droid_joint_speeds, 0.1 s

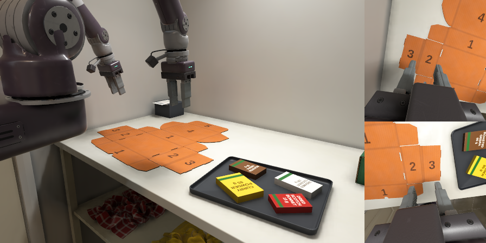R joints -1 27 19 97 -2 33 13, 476 -186 198, 6 -2 -100, -17 -99 1, 40. L joints 3 40 17 78 10 28 -20, 598 194 187, 30 -7 -95, -17 -99 2, 40. Torso joints 737. Base. Camera -203 -615 362, 82 51 -27, 53 -85 -1

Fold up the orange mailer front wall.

[0.15, 0.82, -0.09, -0.78, -0.01, -0.04, 0.04, 0.72, 0.04, 0.62, 0.08, -0.67, 0.72, -0.34, -0.93, 0.71, 0.000, 0.000, 0.000, 0.00]
